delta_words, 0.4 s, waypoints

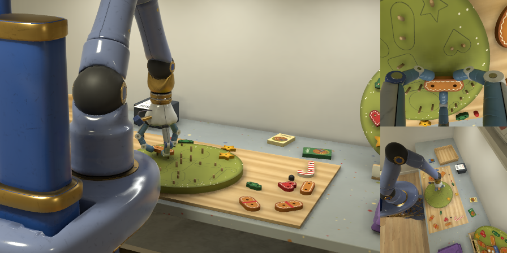R -72 606 1663, 0 100 0, -33 0 94, 40, tips 0 -27 132, 24 14 132, -25 15 133. Base. Camera 650, 0 30 95, 100 -2 0

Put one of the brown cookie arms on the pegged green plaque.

R left 1 down 8 near 1 cw 1 close 2t500500500i499500501m502498500 B500500500
